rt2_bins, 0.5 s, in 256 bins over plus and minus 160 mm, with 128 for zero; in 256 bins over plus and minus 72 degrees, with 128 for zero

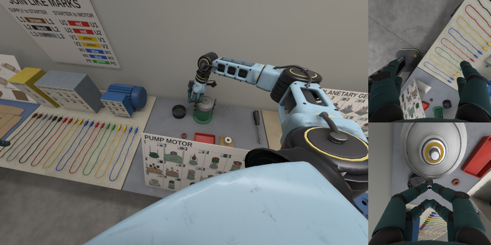R 526 -281 165, 5 23 -97, -97 23 1, 4, tips 18 -10 130, 19 10 130, -19 6 130, -19 -5 130. L 399 384 354, 0 0 -100, 100 0 0, 112, tips 19 66 131, 19 -66 131, -19 -66 131, -19 66 131. Base. Head -26 57. Camera 116 -29 685, 48 -24 -84, -43 -90 0

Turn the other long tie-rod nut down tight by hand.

0 136 118 128 128 128 33 255 128 128 128 128 128 128 128 128 128 128 128 128 128 128 128 128 128 128 0 128 128 128 128 128 128 128 128 128 128 128 128 128 128 128 128 128
